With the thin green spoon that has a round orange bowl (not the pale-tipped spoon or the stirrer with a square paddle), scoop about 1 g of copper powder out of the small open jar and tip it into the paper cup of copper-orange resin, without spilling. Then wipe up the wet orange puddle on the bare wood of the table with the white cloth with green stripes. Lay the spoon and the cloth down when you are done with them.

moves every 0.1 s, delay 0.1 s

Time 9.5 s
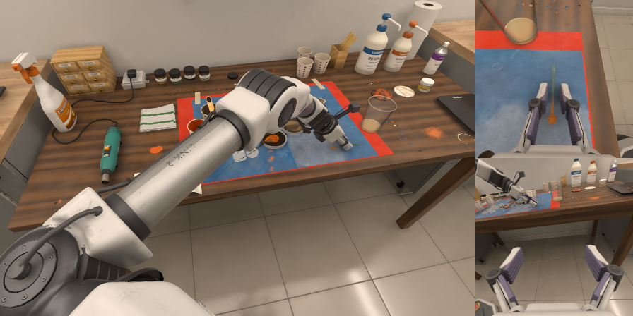C550 R647641295476521595597512522096e644557218 L592653396570571512517500401019e512569340

L498499499
hold
hold
hold
hold
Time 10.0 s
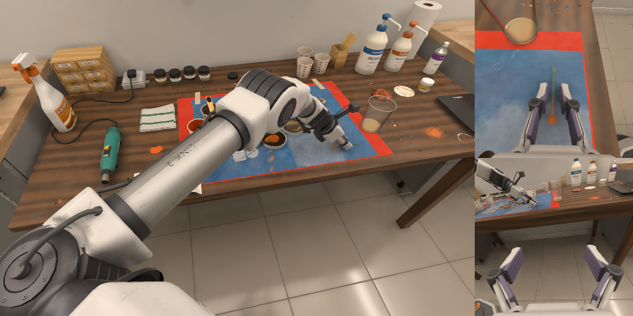C550 R647642295476521595597512522096e644557218 L592653396570571512517500402019e512569340

hold
L498499499500500500480
hold
hold
hold
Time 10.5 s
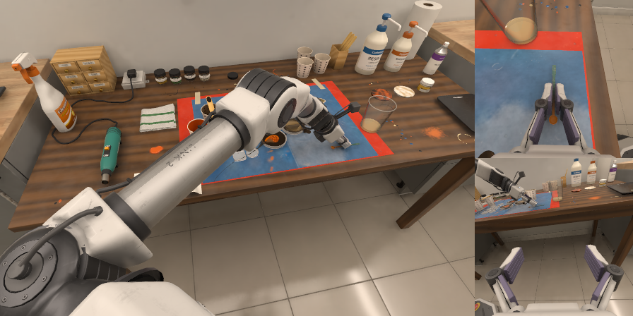C550 R647642295476521595597512522096e644557218 L592653396570571512517499402004e512569340

hold
hold
L495494497
L491488496
L480484494
